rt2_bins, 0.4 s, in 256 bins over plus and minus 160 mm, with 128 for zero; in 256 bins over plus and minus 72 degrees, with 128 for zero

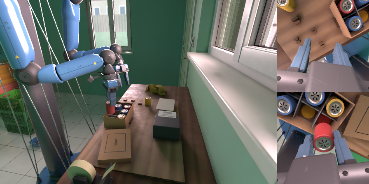R 368 -50 951, 0 0 -100, 64 -76 0, 42. L 370 172 970, 26 -22 -94, -65 -76 0, 46. Base. Camera 643 -684 1282, -19 90 -38, 98 20 -1

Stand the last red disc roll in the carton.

0 127 129 117 128 128 128 164 128 128 128 128 128 128 129 128 128 128
